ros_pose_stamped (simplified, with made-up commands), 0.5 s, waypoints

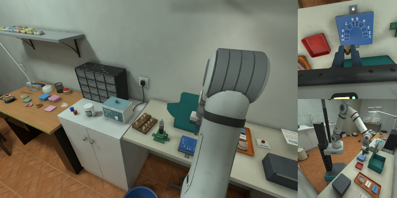R 420 -291 115, -1 0 -100, 70 71 -1, 14. Base. Camera 8 122 693, 79 -26 -56, -31 -95 0
pose: {position: {x: 0.4202, y: -0.2914, z: 0.1149}, orientation: {x: -0.378, y: -0.926, z: 0.004, w: 0.003}}
gripper: {position: 0.0141}
base: {forward: 0.0000, left: 0.0000, turn_left: 0.000}

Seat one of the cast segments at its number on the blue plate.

pose: {position: {x: 0.4195, y: -0.2931, z: 0.0712}, orientation: {x: -0.378, y: -0.926, z: 0.004, w: 0.003}}
gripper: {position: 0.0105}
